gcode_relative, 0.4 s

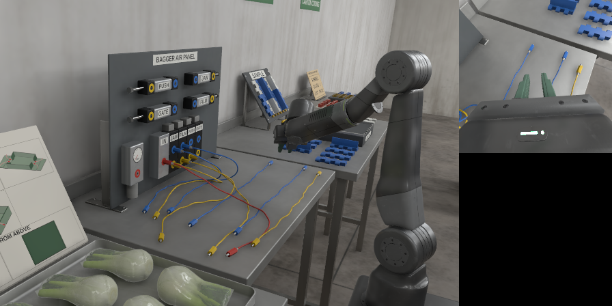R 499 -319 113, 36 -61 -71, -86 -51 0, 24. Base. Camera 52 1123 538, 40 -87 -29, -90 -43 6

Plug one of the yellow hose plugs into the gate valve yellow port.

G91 G1 X-60.2 Y-63.3 Z-24.9 A-0.1 B0.0 C-15.4 S24.0
